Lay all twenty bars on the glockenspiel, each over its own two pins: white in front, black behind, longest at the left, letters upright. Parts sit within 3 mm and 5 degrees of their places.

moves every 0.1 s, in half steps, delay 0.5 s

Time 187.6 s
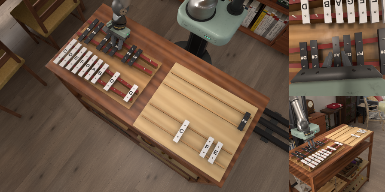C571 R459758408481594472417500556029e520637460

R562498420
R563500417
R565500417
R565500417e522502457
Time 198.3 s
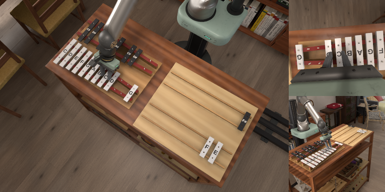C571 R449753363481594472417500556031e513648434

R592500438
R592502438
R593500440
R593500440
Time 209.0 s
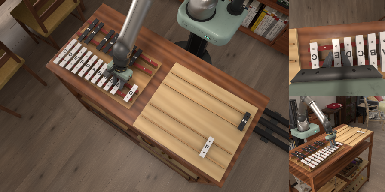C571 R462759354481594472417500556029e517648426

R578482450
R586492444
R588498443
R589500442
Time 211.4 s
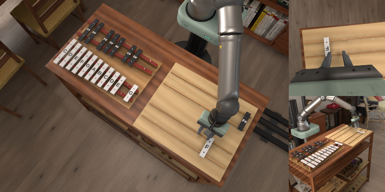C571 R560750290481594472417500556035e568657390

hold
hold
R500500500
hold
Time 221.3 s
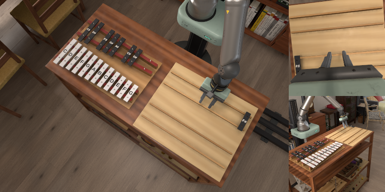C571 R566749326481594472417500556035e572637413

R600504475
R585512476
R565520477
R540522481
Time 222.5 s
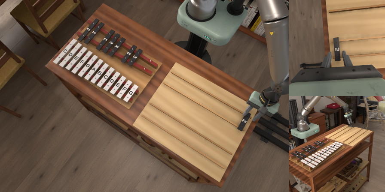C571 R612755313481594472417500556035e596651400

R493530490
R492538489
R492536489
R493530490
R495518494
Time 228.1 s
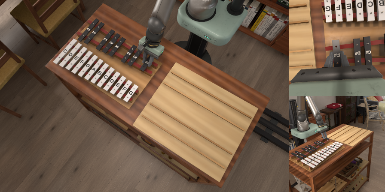C571 R497754381480594472417499556022e544628442

R500512500
R500512500
R500510500
R500508500
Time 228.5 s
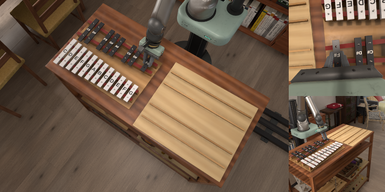C571 R498756381481594472417500556022e543629441

R500506500
hold
hold
hold
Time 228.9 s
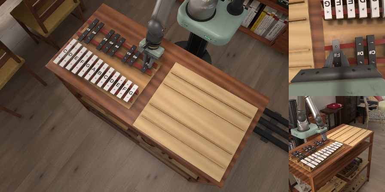C571 R498759381481594472417500556022e541630440

R500500500500500500510
R500500500500500500507
hold
hold
R500496500
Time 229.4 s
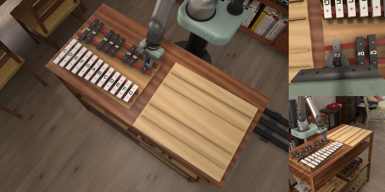C571 R498760381481594471417500556022e541630439

R500488500
R499474503
R496460505
R487446514502500499540
R478436527505500497540
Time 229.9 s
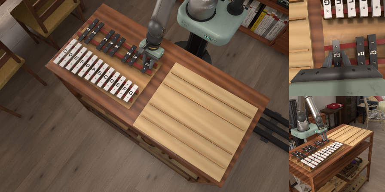C571 R498760381481594471417500556029e541630439

R469430539508500494540
R462426547511500492540
R458428554513500491540
R455428557515500490540
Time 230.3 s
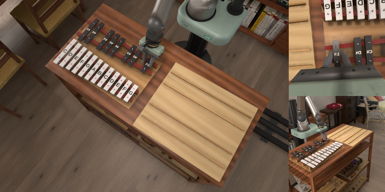C571 R497754382481594471417500556029e544628442

R455430557513500491540
R455434553511500494526
R462442545
R470458534
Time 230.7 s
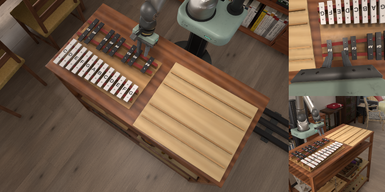C571 R491739390485596477417500556044e550625451

R482472521502500499500
R489482513
R494492505
hold
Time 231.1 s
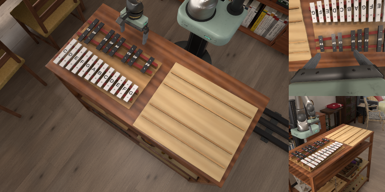C571 R481723402491599486417500556110e553624455

R500500500
hold
R500500500
hold
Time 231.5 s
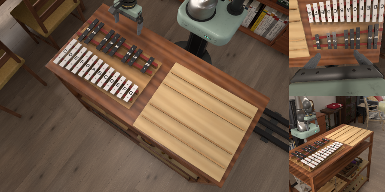C571 R477716407491599487417500556110e554624457

hold
hold
hold
hold
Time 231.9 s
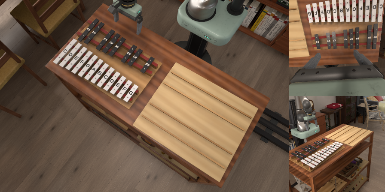C571 R477716408491599487417500556110e554624457

hold
hold
hold
hold
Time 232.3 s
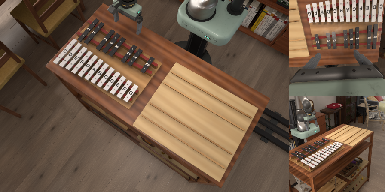C571 R476716408491599487417500556110e554624457

done
